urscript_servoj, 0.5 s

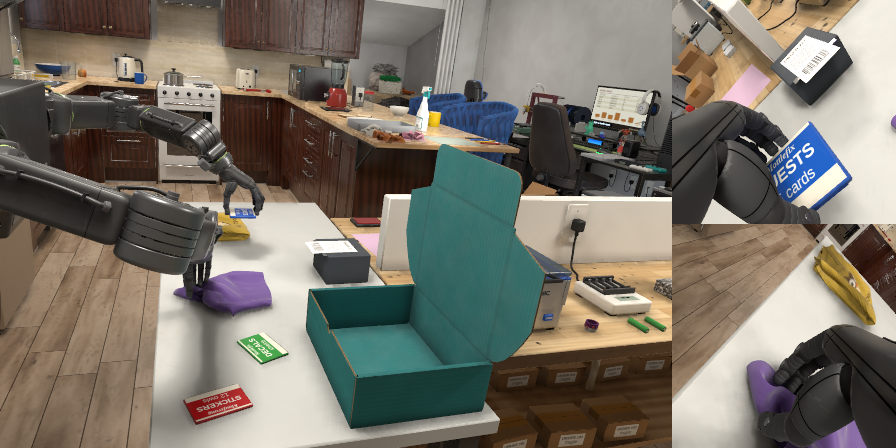R joints 78 27 -105 108 79 -37 -9, 391 47 805, 0 1 -100, -1 100 1, 26, tips 13 20 104, 18 59 105, 4 59 105, -11 60 102, -24 61 92. L joints 82 67 -89 118 52 -62 57, 522 253 915, 2 0 -100, -100 7 -2, 59, tips 12 -4 104, 17 -75 105, 3 -76 105, -11 -73 102, -23 -72 92. Torso joints 676. Base. Camera 378 -974 1302, 29 90 -31, 96 -28 9
servoj([1.3628, 0.4765, -1.8350, 1.8850, 1.3755, -0.6409, -0.1650]) # right
rq_move(172) # right
set_thumb([0.013, 0.020, 0.104]) # right
set_index([0.018, 0.059, 0.105]) # right
set_middle([0.004, 0.059, 0.105]) # right
set_ring([-0.011, 0.060, 0.102]) # right
set_little([-0.024, 0.061, 0.092]) # right
servoj([1.4289, 1.1639, -1.5554, 2.0630, 0.9152, -1.0780, 0.9932]) # left
rq_move(68) # left
set_thumb([0.012, -0.004, 0.104]) # left
set_index([0.017, -0.075, 0.105]) # left
set_middle([0.003, -0.076, 0.105]) # left
set_ring([-0.011, -0.073, 0.102]) # left
set_little([-0.023, -0.072, 0.092]) # left
set_torso([0.676])
set_base([0.000, 0.000, 0.0000])

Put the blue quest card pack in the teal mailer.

servoj([1.4086, 0.4942, -1.8043, 1.9428, 1.3492, -0.6857, -0.0496]) # right
rq_move(139) # right
set_thumb([0.013, 0.013, 0.104]) # right
set_index([0.018, 0.066, 0.105]) # right
set_middle([0.004, 0.065, 0.105]) # right
set_ring([-0.011, 0.066, 0.102]) # right
set_little([-0.023, 0.067, 0.092]) # right
rq_move(114) # left
set_thumb([0.013, -0.013, 0.105]) # left
set_index([0.017, -0.070, 0.105]) # left
set_middle([0.003, -0.073, 0.105]) # left
set_base([0.000, 0.000, 0.0001])
